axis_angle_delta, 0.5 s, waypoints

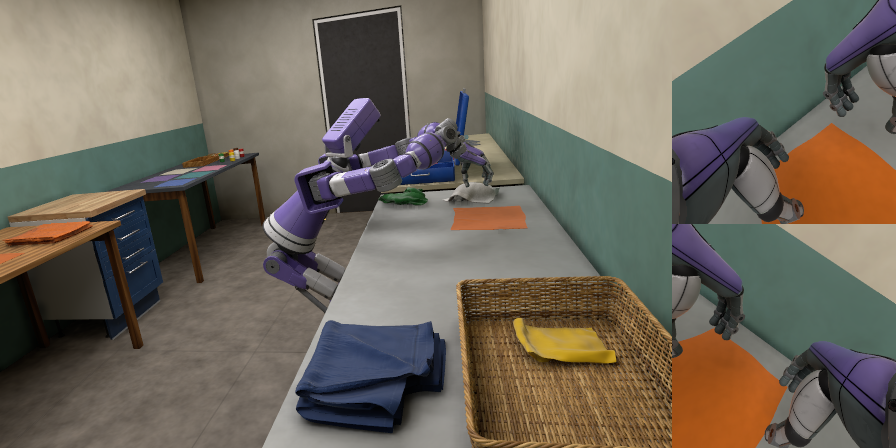R 682 -122 181, 3 7 -100, 99 12 4, 51, tips 14 13 124, 21 80 125, 4 80 125, -13 80 121. L 685 16 183, 2 -7 -100, -99 17 -4, 51, tips 15 -14 125, 21 -80 126, 4 -80 126, -12 -81 121. Base. Camera 579 -1980 608, -23 93 -28, 97 21 -12

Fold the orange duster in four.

right position: 1.6 0.1 -5.0; rotation: -0.37 0.20 -0.91 7.0; gripper: 5.6; thumb: 0.1 -0.4 0.0; index: 0.0 0.4 0.0; middle: 0.0 0.4 0.0; ring: 0.0 0.4 0.0
left position: 2.1 6.9 -5.0; rotation: 0.52 0.16 0.84 4.9; gripper: 5.7; thumb: 0.0 0.3 0.0; index: 0.0 -0.3 0.0; middle: 0.0 -0.4 0.0; ring: 0.0 -0.4 0.0
